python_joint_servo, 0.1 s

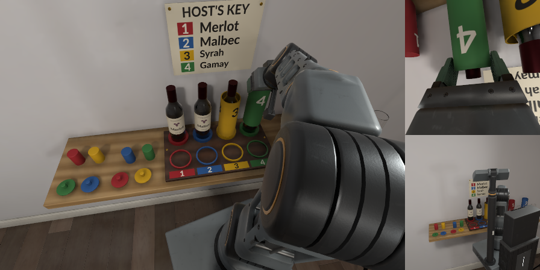R joints 37 -13 122 25 34 143, 415 -217 228, 63 -19 -75, 29 96 0, 66. Torso joints 369. Base. Camera 11 139 592, 59 -23 -77, -36 -93 0
arm.servo_j([0.653, -0.221, 2.128, 0.430, 0.586, 2.501])
arm.gripper.move(0.066)
torso.move(0.369)
base.move(0.000, 0.000, 0.000)

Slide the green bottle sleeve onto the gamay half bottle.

arm.servo_j([0.655, -0.198, 2.183, 0.488, 0.518, 2.431])
arm.gripper.move(0.057)
